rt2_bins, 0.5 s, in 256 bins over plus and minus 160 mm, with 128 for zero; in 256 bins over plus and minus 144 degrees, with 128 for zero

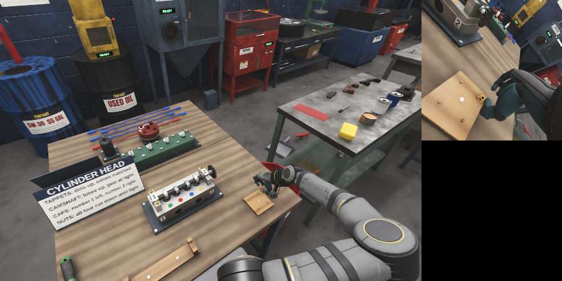R 329 -347 41, 0 0 -100, 100 0 0, 12, tips 15 22 90, 15 57 92, 6 37 62. Base. Camera 10 112 753, 64 -41 -65, -54 -84 0

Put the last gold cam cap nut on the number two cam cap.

0 130 128 107 128 128 128 215 128 128 128 128 128 128 128 128 128 128 128 128
